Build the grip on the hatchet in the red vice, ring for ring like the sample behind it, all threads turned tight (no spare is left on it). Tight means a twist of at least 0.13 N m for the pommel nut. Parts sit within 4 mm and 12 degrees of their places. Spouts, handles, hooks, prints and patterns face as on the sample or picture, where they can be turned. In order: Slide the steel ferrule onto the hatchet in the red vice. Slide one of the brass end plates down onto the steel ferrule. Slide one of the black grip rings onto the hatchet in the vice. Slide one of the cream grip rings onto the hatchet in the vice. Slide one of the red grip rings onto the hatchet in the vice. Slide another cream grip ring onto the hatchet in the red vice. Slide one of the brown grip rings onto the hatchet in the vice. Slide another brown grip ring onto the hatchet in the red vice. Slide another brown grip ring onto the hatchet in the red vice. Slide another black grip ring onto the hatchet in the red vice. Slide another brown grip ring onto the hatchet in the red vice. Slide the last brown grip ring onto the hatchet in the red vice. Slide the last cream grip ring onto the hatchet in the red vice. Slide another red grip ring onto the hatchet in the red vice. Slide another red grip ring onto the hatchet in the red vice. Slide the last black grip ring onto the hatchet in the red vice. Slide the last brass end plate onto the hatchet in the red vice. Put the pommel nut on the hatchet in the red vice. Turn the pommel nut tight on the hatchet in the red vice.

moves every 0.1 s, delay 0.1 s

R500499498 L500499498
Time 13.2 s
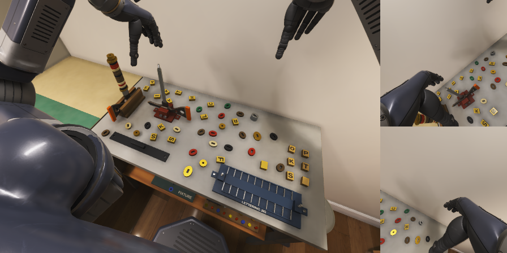C553 R563552354500600500547500588096t515488623i521606624m504606625r487607622l472604602e591543277 L471562362500600500452500412096t515512623i521394624m504394625r487393622l472396602e403558311 E528553

Rm500498500
Ri498500500m500481499r500489501l500498501
Ri496500500m500456485r500458494l502476507 L501499499
Ri495500500m502444462r502436467l506446496
Rm502458456r503448447l507438468
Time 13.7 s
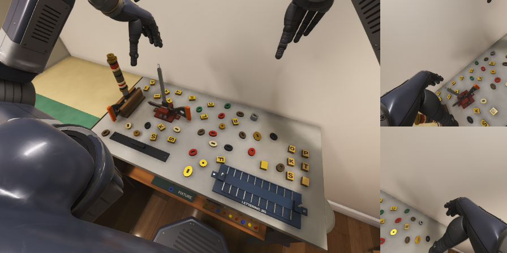C553 R563552354500600500547500588086t515488623i518605624m504573618r487578620l473590608e591543277 L471562362500600499452500412096t515512623i521394624m504394625r487393622l472396602e403558311 E528553

Ri498500500m502482468r502476456l504462454
Rm501496486l502488462
Rm500499494l500500484
Rm500500496r500501495l501500494
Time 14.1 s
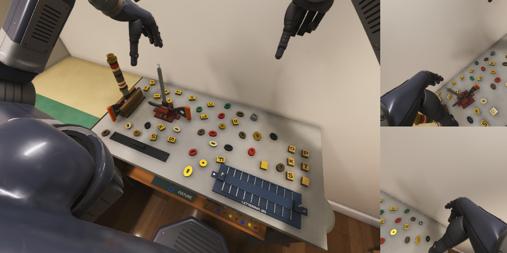C553 R563552354500600500547500588072t515488623i516605624m506544578r490540571l478539563e591543277 L471562362500600500452500412096t515512623i521394624m504394625r487393622l472396602e403558311 E528553

Rm500500497r500500498 Lm500502500
Rr500500498 Li498500500m500519499r500511501l500502501
Rr500500498 Li496500500m500544485r500542494l502524507
Rr500500498 Li495500500m501555462r502564467l506554496
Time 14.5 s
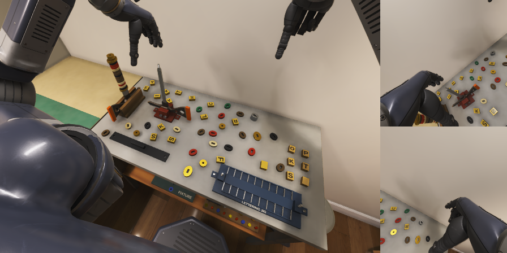C553 R563552354500600500547500588072t515488623i516605624m506544575r490540568l479539559e591543277 L471562362500600500452500412096t515512623i520394624m504405625r488400622l472397603e403558311 E528553

Lm502542456r503552448l507562468
Li498500500m502519468r502524453l504538454
Lm501505487l502512463
Lm501501494l500499483
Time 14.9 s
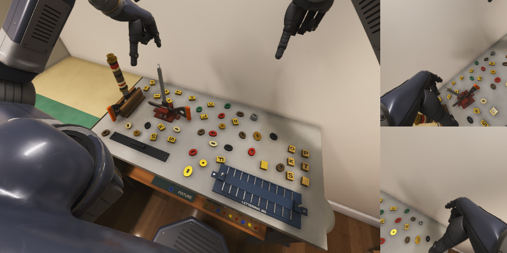C553 R563552354500600500547500588072t515488623i516605624m506544575r490540566l479539559e591543277 L471562362500600500452500412071t515512623i516396624m506456580r490460571l478462570e403558311 E528553

Rt500501500i500499500 Lt500499500i500501500m500500495r500500497
R506502494t500509501i500491501 Lt500491501i500509501
R513504488t500511501i500488501 Lt500487501i500512501l501500499
R521507481501499501500t500514500i499484496 Lt500486499i499515495
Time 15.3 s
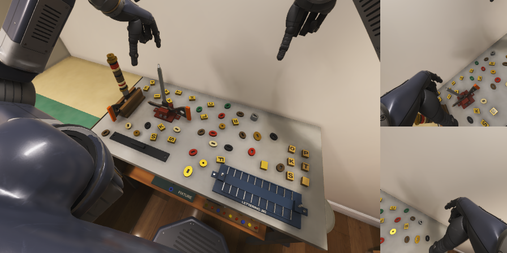C553 R565553352500600500547500588064t515493624i516599625m506544575r490540566l479539559e592543277 L471562362500600500452500412063t515507624i516401625m506457574r490460566l478461560e403558311 E528553

R527510476501498501500t500512494i500486489 Lt500488493i500514489
R533512472500498501500t500513487i501486483 Lt500487486i501514483
R536513469500498501500t500512484i501490487e534518471 Lt500489485i501511488
R537514467500498501500t501510488i500497493 Lt500492489i500503493
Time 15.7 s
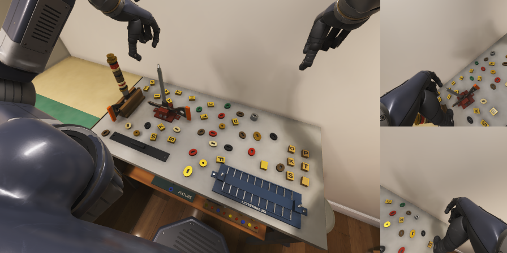C553 R577557342499600501545500589036t515510616i516579611m506544575r490540566l479539559e604550269 L471561362500600500452500412035t516489615i516421611m506457574r490460566l479461560e403557311 E528553

R538514466500498501500i500497498 L500499498t501495494i500502498
R538514467500498501500m500500499 Lt501494497i501504498m500500499r500499499l500500499
R538514467500498501500t500507498i501492498m500500497r500501498l500501498 Lt500498499i500502500m500500501r500499500l500500499
R538514467500498501500t500503499i500498500m500500499r500500499l500501500e520522461 Lt500495499i500503499m500500499
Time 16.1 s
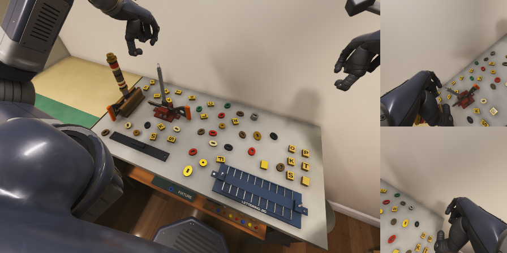C553 R594563328498600502542500591027t516518607i516575607m506544574r490540566l479539559e617560254 L471561362500600500452500412025t516481606i517426607m506457574r490460565l479461559e403557311 E528553

R538514467500498501500t500499500i500501501m500500501r500500501l500500501e516522461 Lt500501500i500499501m500500501r500500501l500500501
R537514467500498501500t500497500r500500501e512522462
R537515467500498501500e509522461
R538514467500498501500e506521462
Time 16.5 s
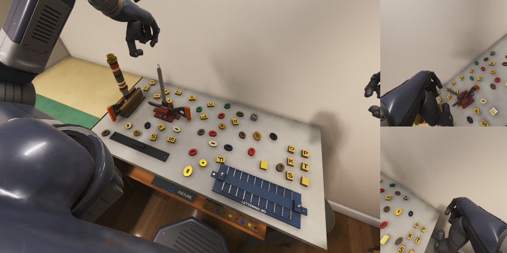C553 R610571314496600502540500592025t516519606i516575608m506544574r490540566l479539560e624570237 L471562362500600500452500412025t516481606i517425607m506457574r490460566l478461560e403558311 E528553

R538514467500498501500e502522465
R537515468500498501500e500520466
R537514468501498501500e498517467
R537514467501498501500
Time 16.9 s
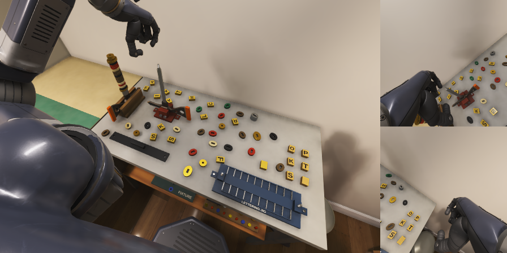C553 R627577300494600502537500593026t516519606i516575608m506544574r490540566l479539560e625580221 L471562362500600500452500412025t516481606i517425608m506457575r490460566l478461560e403558311 E528553

R537514467500498501500
R535514469500498501500
R532513472500498501500
R527510476
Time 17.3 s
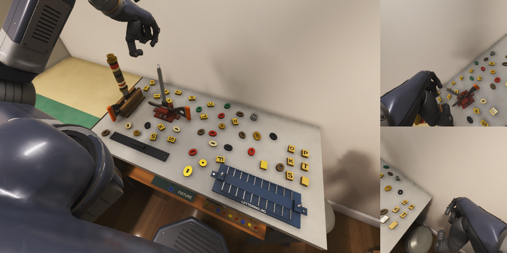C553 R642584286492600503534500594026t516519606i516575608m506544574r490540566l479539560e623587209 L471562362500600500452500412025t516481606i517425608m506457575r490460566l478461560e403558311 E528553

R521507481500499500500e498501487
R512505488500499500500
R505502495
hold
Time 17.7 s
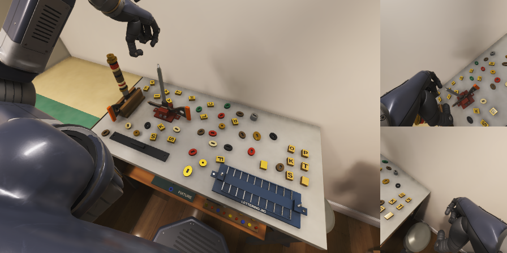C553 R650587279491600503532500595026t516519606i516575608m506544574r490540566l479539560e622588203 L471562362500600500452500412025t516481606i517425608m506457575r490460566l478461560e403558312 E528553

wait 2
R499499499
hold
R499498498 L499499498
hold
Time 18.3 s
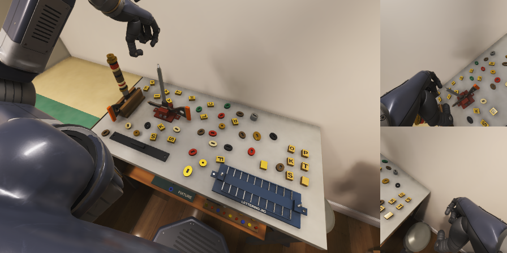C553 R651587279492600503532500595026t516519606i516575608m506544574r490540566l479539560e622588203 L471562362500600500452500412025t516481606i517425608m506457575r490460566l478461560e403558311 E528553

hold
hold
R499497499 L499497499
R499490499e500491501 L499490499e500490500
R499481499e500482501 L500481499e500482500
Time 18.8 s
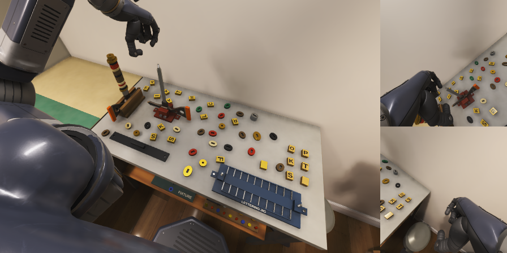C553 R650586279492600503532500595026t516519606i516575608m506544574r490540566l479539560e622588203 L471561362500600500452500412025t516481606i517425608m506457575r490460566l478461560e403557311 E528553

R499476499e501477501 L499476499e501478501
R499476499e502477501 L499476499e501478502
R499479500e501480501 L500479499e501480501
R500484500e499483501 L500484499e500484500
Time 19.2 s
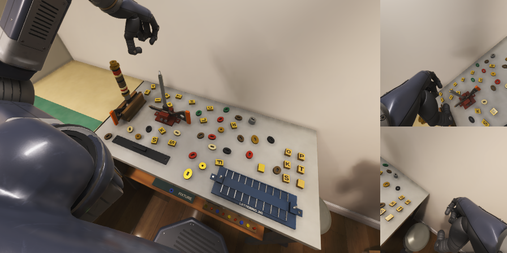C553 R650585279492600503532500595026t516519606i516575608m506544574r490540566l479539560e622587203 L471560362500600500452500412025t516481606i517425608m506457575r490460566l478461560e403556312 E528553

R500491499e498489500 L499491499e499490499
L499498499
hold
hold
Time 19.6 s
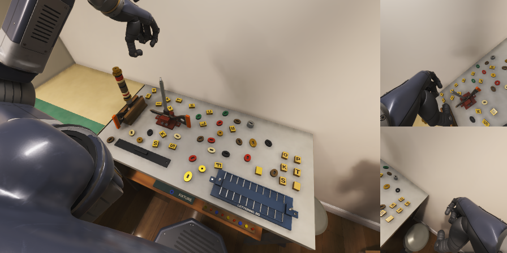C553 R650587279492600503532500595026t516519606i516575608m506544574r490540566l479539560e622588203 L471562362500600500452500412025t516481606i517425608m506457575r490460566l478461560e403558311 E528553

hold
hold
B501504501
B503513502
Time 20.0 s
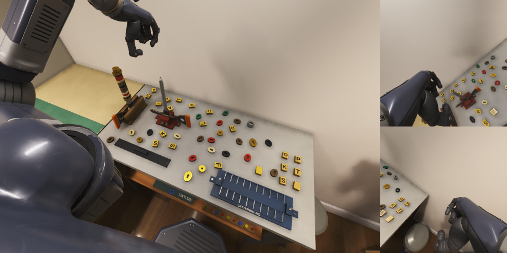C553 R650586279492600503532500595026t516519606i516575608m506544574r490540566l479539560e622588203 L471561362500600500452500412025t516481606i517425608m506457575r490460566l478461560e403558311 E528553

B506525504
B510537507
B512547509
B513554509
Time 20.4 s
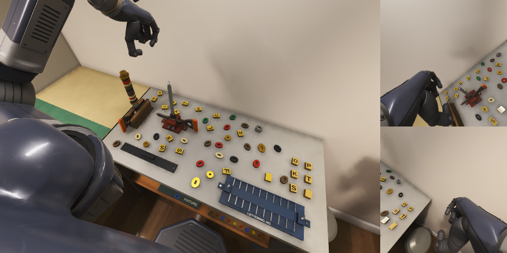C553 R650587280491600503532500595026t516519606i516575608m506544574r490540566l479539560e623588202 L470561362500600500452500412025t516481606i517425608m506457575r490460566l478461560e404558311 E528553

B514558510
B515561511
B515561511
B515559510
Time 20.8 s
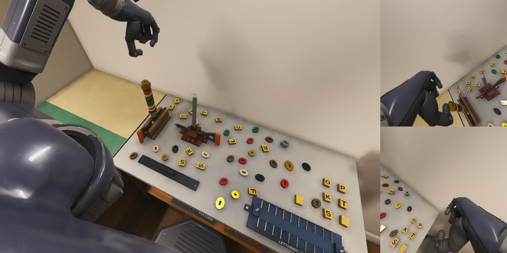C553 R650586279492600503532500595026t516519606i516575608m506544574r490540566l479539560e624588200 L471561362500600500452500412025t516481606i517425608m506457575r490460566l478461560e406558309 E528553

B514554510
B512547509
B509538507
B507528505
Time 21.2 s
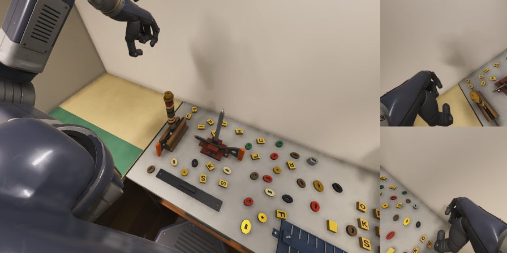C553 R651586279492600502532500595026t516519606i516575608m506544574r490540566l479539560e624588200 L471562362500600499452500412025t516481606i517425608m506457575r490460566l478461560e406557309 E528553

B504517503
hold
hold
B500500500
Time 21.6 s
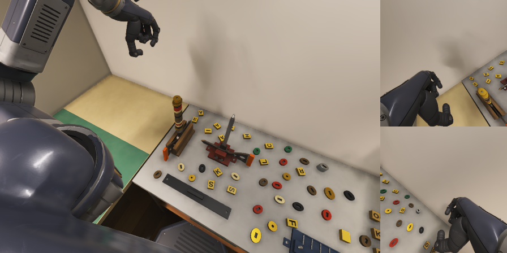C553 R651586279492600503532500595026t516519606i516575608m506544574r490540566l479539560e623588202 L471561361500600499452500412025t516481606i517425608m506457575r490460566l478461560e404557311 E528553

E488503
E462510
E432518
E411524
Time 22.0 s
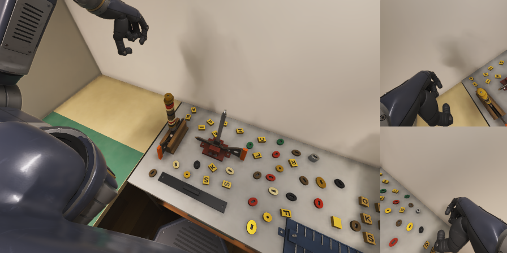C555 R645586292491600502524500597026t516519606i516575608m506544574r490540566l479539560e624587214 L459561359500600500460500408025t516481606i517425608m506457575r490460566l478461560e396557303 E523554

E410524
E431518
hold
hold
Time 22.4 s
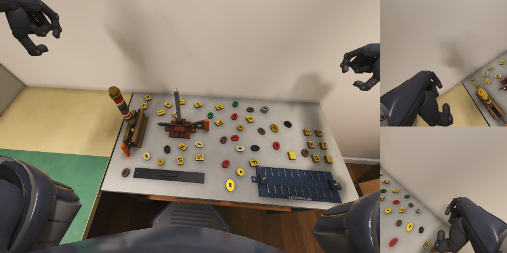C560 R615584339491600499489500599026t516519606i516575608m506544574r490540566l479539560e621586258 L417559338500600500494500400025t516481606i517425608m506457575r490460566l478461560e377555263 E503559

hold
hold
hold
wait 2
R497506502500501500500i500498499 L493504498500501499500
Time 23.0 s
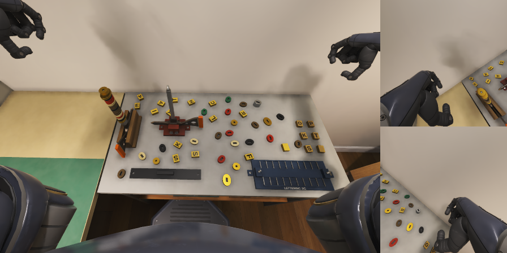C560 R611584343491600499485500599026t516519606i516575608m506544574r490540566l479539560e620585263 L414559335500600500498500400025t516481606i517425608m506457575r490460566l478461560e376555259 E501560

R493515506500503500500t500506499i501493498m500500498r500500498l500500498 L485510496501502499500
R488527512500505501500t500501500i500498499m500499500r500500499l501500500 L473518495501504498500
R484536516500506502500t501507499i501494498m500500498r500500498l500500499 L463524493500505498500
R482542518500506502500t500500501i499502501m500500501r500500501l500500501 L458528493499506497500e501528479
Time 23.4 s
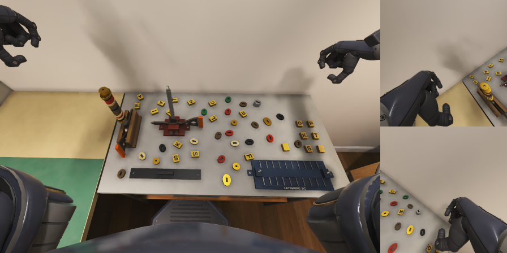C560 R607593348490599499491500600021t516521606i517571606m506543574r490540565l479539559e618590263 L405565334503600500493500400025t516481606i517425608m506457575r490460566l478461560e375561255 E501560

R482544519500507501500t500501500i500498500m500500499r500500501 L457529493500506497500e503526481
R482544520500508501500t500498501i499503502m500500501 L458529492500506498500e504523484
R482544520501507501500 L462526492500506498500e504518490
R482544519501507502500 L471519494500504498500e503512494
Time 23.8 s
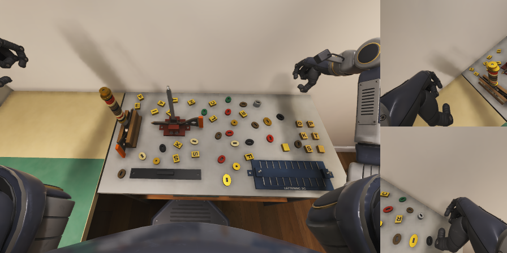C560 R599613357487599500502500600020t517522606i517571607m506544574r490540566l478539559e611600264 L387578331507600499484500401025t516481606i517425608m506457575r490460566l478461560e377573246 E501560

R483544519500508502500t500499500i500501500 L482512496500503499500e501505497
R484545518500508501500 L492506498
R485546516501507501500 L498501499
R488546513501507502500e484513500
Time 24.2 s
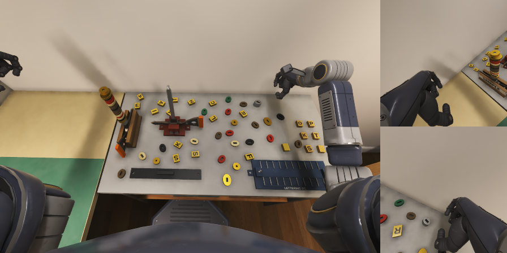C560 R592632366485599501513501599021t517522606i517572608m506544574r490540566l478539560e603608266 L380583330509600499480500402025t516481606i517425608m506457575r490460566l478461560e378577244 E501560

R491544510501507502500e486511499
R495533505501505501500e489509498 L501499498
R498520501501503500500
R500509499501502500500
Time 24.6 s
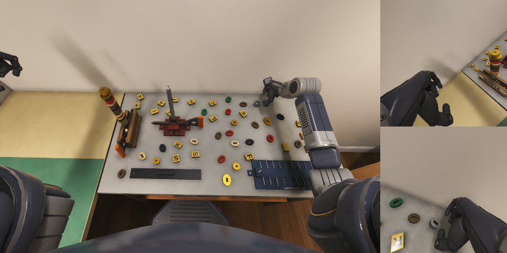C560 R588649370483598503521500598021t517521606i517572608m506544574r490540566l478539560e597613265 L380583330508600499481500402025t516481606i517425608m506457575r490460566l478461560e378577244 E501560

R500504499
hold
hold
R501499499
hold
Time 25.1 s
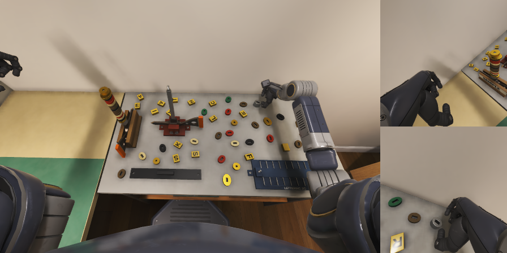C560 R588651370483598504522500597021t517521606i517572608m506544574r490540566l478539560e595615265 L380583330508600499481500402025t516481606i517425608m506457575r490460566l478461560e378577244 E501560

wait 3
R501500499
hold
hold
R501499499
hold
R500502500
R497506501
R495512501
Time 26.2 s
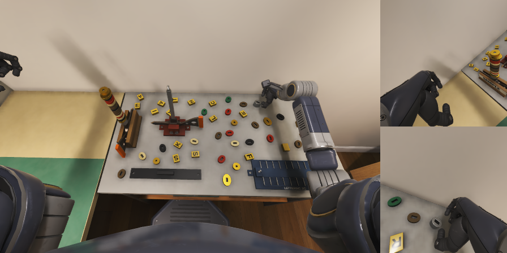C560 R588652370483598504522500597021t517521606i517572608m506544574r490540566l478539560e595615265 L380583330508600499481500402025t516481606i517425608m506457575r490460566l478461560e378577244 E501560

R495516502
R496516501500500501500
R498513500
R500508499
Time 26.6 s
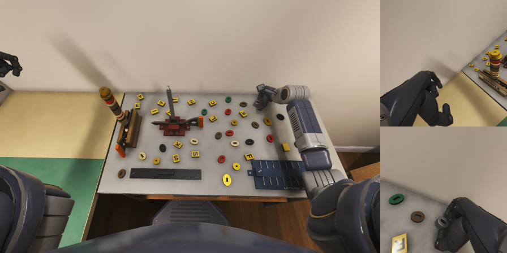C560 R586659371482598504522500597021t517521606i517572608m506544574r490540566l478539560e593616265 L380583330508600499481500402025t516481606i517425608m506457575r490460566l478461560e378577244 E501560

hold
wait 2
Rt501505500i501495500
hold
Rt500504500i500495500
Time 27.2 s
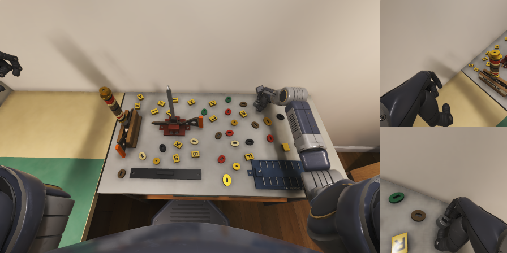C560 R586660371482598504522500597020t517522606i517571608m506544574r490540566l478539560e593616265 L380583330508600499481500402025t516481606i517425608m506457575r490460566l478461560e378577244 E501560

Rt500502500i500495500
Ri500495500
Rt500502500i501495500
Rt500503500i501495500
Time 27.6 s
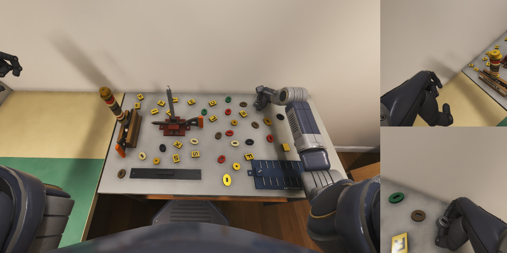C560 R586660371482598504522500597013t517527607i517565608m506544574r490540566l478539560e593616265 L380583330508600499481500402025t516481606i517425608m506457575r490460566l478461560e378577244 E501560

Rt500501499i500498499
Rt501504498i501495497m500500498r500500498l501500499
Rt501508496i501492495m500500497r500500497l501500497
R501497499t501509496i502491495m500500497
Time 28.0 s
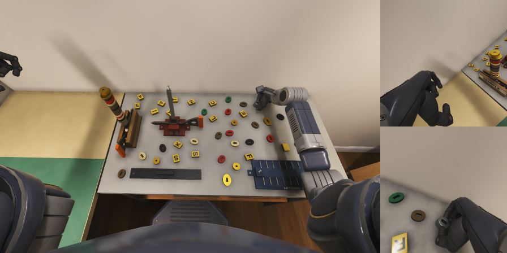C560 R586660371482598504522500597011t517527606i518563608m506544574r490540566l478539559e593616265 L380583330508600499481500402025t516481606i517425608m506457575r490460566l478461560e378577244 E501560

R501491499t501510496i502489495m500500497r500500497l501500497
R499482499m500500497r500500497l501501497
R497472498500499500500m500500497
R489465495500497500500m500500497r500500497l500500498e508493504
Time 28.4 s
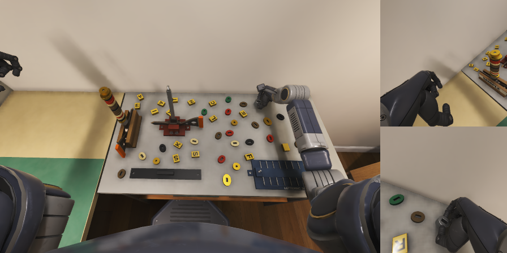C560 R585656371482598504522500597010t518529607i518563608m506544569r490540562l479539556e593616265 L380583330508600499481500402025t516481606i517425608m506457575r490460566l478461560e377577244 E501560

R475463491500496500500m500500497l500500498e506495503
R465465488500495500500m500500497r500501497l500500498e501497504
R460467487500495500500e499498507
R459468486500495500500m500501497l500501499e499497509
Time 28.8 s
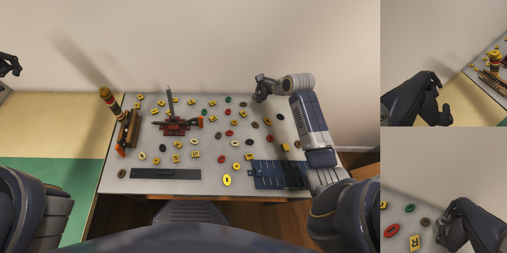C560 R576641368482598503517500599009t518529607i518563608m506544566r490540559l479540553e595614266 L380582330508600499481500402025t516481606i517425608m506457575r490460566l478461560e377577244 E501560

R459469486500495500500e499495512
R460469486499495500500r500501499l500501499
R461468486499495501500
R460468486500495501500
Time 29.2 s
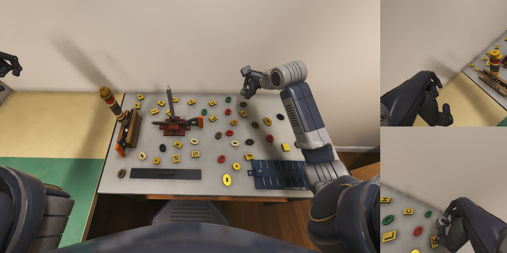C560 R557627362483598502510500600010t518529607i518563608m506545563r490541557l478541552e595612271 L380582330508600499481500402025t516481606i517425608m506457575r490460566l478461560e378577244 E501560

R460469486500496500500r499501499l500501499
R460469486500496500500e495484527
R460468486500495500500
R460468486500495501500
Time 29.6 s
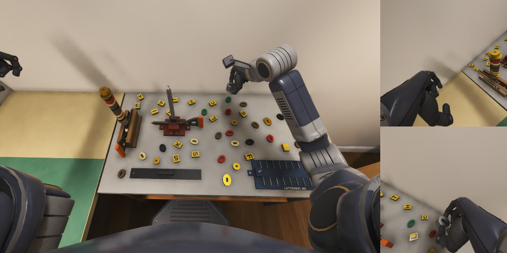C560 R539613356482598501503500600010t518529607i518563608m506545563r490542556l478542551e593607281 L380583330508600499481500402025t516481606i517425608m506457575r490460566l478461560e378577244 E501560

R461468486500495501500
R460468486500495500500
R460469486500495500500e479475531
R460470486500495500500e477474529
